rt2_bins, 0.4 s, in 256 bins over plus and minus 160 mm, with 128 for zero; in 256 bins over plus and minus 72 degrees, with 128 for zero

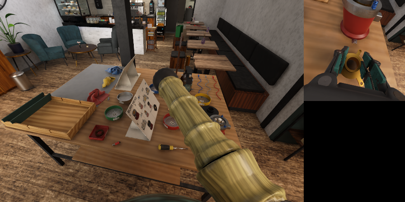R 419 -558 65, 55 -43 -72, -61 -79 0, 42. Base. Head -16 40. Camera 133 -25 817, 74 -21 -64, -27 -96 0

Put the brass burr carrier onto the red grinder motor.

0 141 121 195 137 140 128 181 128 128 128 128 128
